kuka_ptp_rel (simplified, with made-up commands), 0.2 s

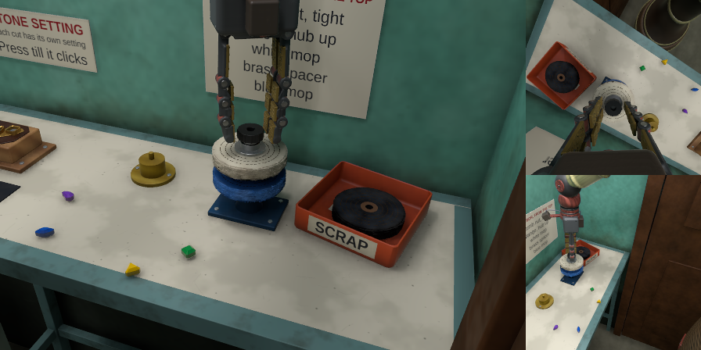R joints -5 34 22 70 1 55 133, 730 61 139, 0 1 -100, -78 63 0, 44. Torso joints 263. Camera 292 -268 424, 68 48 -55, 59 -81 3

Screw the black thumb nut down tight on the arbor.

PTP_REL {A1 -0.08, A2 -0.14, A3 0.09, A4 0.05, A5 -0.21, A6 -0.09, A7 -23.10}
